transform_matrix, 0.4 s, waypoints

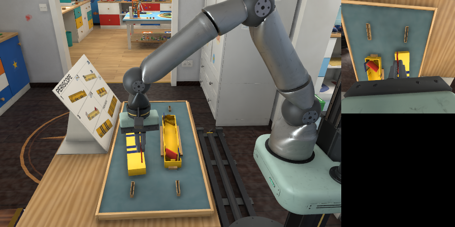R 565 59 124, 0 0 -100, 99 14 0, 3. Camera 515 708 609, -6 -87 -49, -100 6 1
matrix: -0.145 0.989 0.004 0.565 0.989 0.145 -0.002 0.059 -0.002 0.004 -1.000 0.124; gripper: 0.003

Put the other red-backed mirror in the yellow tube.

matrix: -0.422 0.906 0.000 0.514 0.906 0.422 0.000 -0.083 0.000 0.000 -1.000 0.125; gripper: 0.000
